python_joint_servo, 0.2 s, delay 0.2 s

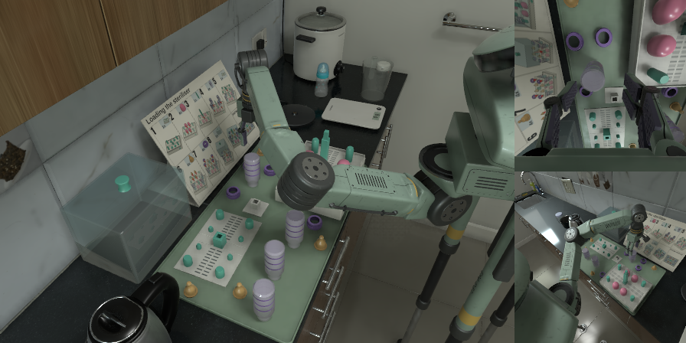R joints -34 108 73 92 70 106 41, 707 -135 1019, -1 0 -100, -97 25 1, 70. Torso joints 616. Base. Camera 461 786 1701, 20 -75 -64, -97 -24 -2
arm.servo_j([-0.585, 1.891, 1.275, 1.599, 1.218, 1.844, 0.711])
arm.gripper.move(0.070)
torso.move(0.616)
base.move(0.000, 0.000, 0.000)

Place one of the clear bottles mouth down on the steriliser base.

arm.servo_j([-0.579, 1.868, 1.303, 1.581, 1.258, 1.819, 0.750])
